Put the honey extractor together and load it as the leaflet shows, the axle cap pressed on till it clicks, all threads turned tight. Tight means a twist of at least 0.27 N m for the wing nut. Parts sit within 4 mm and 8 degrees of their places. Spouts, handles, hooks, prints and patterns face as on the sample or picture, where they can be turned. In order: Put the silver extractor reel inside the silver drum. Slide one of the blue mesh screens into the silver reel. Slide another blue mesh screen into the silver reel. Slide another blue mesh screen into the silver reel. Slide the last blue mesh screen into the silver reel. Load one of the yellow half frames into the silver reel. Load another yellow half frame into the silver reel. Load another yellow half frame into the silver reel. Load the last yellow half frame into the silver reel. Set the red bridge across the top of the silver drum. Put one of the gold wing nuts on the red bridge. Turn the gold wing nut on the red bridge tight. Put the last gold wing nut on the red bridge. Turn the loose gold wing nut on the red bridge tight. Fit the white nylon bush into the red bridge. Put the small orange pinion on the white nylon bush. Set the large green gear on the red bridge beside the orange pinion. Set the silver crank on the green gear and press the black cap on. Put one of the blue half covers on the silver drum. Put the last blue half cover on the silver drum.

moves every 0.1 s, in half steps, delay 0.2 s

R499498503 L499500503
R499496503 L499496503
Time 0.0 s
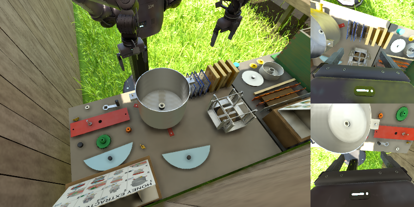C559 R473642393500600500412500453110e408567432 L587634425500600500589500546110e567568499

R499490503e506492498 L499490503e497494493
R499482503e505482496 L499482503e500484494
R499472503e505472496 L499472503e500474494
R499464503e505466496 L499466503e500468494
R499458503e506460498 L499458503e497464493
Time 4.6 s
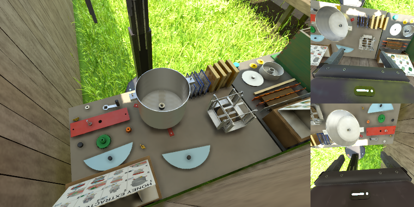C559 R463575379500600500405500468110e405500428 L581567393500600500595500532110e572500469

B527503462
B520502472
B511501485
hold
hold
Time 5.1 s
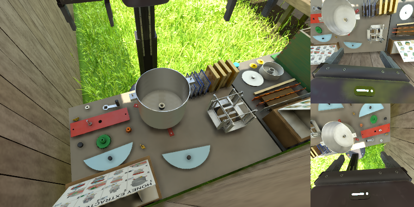C559 R449575368500600500401500484110e399499427 L567566363500600500599500516110e572500440

hold
hold
hold
hold
hold
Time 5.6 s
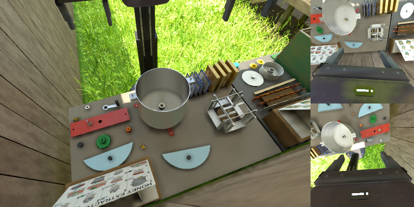C559 R449574369500600500401500484110e399499426 L567565363500600500599500516110e572500438

hold
hold
hold
R500498504
R496498500 L501500502
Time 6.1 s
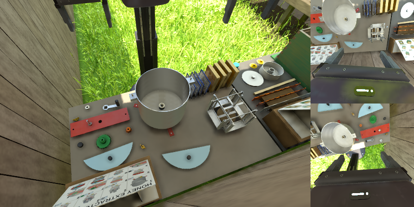C559 R449575367500600500401500484110e399499426 L567566361500600500599500516110e572500438

R490496496497502499500 L500502500
R483492494497504497500
R474488493495504498500
R464486491493504499500e490496517
R458482491492506497500e485496523
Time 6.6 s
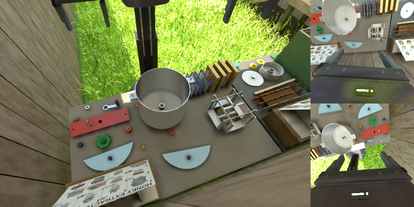C559 R447574366501600499401501486110e397500427 L567566361500600500599500516110e572500438

R451480490491508495500e480502525
R445480487491508493500e474504527
R439480488489510494500e471506531
R434482490488510492500e468510534
R428484492487510490500e465516537
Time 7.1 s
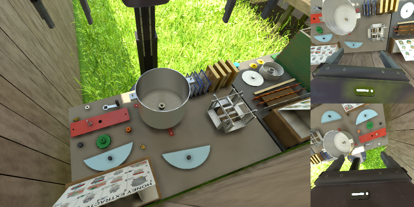C559 R434569363505599491400505492110e391500435 L567566362500600500599500516110e572500438

R425486495487510490500e464520538
R426492499489510489500e463524536
R427498501488510487500e461530537
R428506503488508486500e461536537
R431516504490508485500e459544533
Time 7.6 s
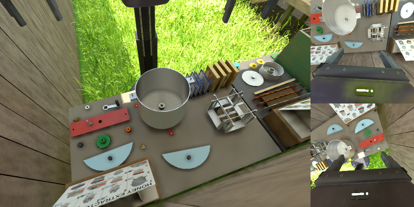C559 R416566360513597480401513500110e380506447 L567566362500600500599500516110e572500438

R436526506491510484500e462550528
R441538508493510483500e465554525
R450550509498510484500
R463560510500510483500
R476570510501508482500
